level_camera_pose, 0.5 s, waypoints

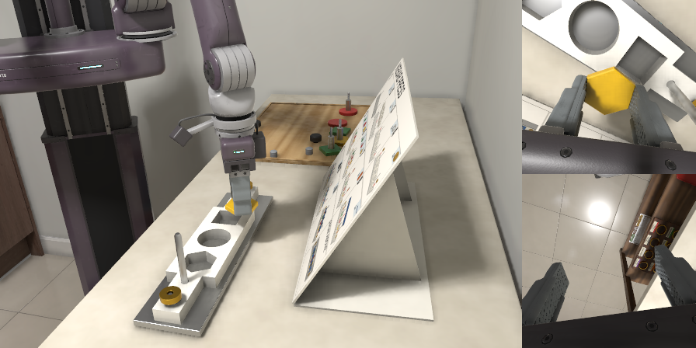R -490 154 744, 0 100 0, 98 0 22, 94. L -55 381 715, 0 100 1, -14 0 99, 48. Base. Camera 465, -2 42 91, 100 6 0
R377539436500600500598500522094 L486595429500600501486500599048 B500500500

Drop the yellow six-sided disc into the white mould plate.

L471601406500600500476500597038
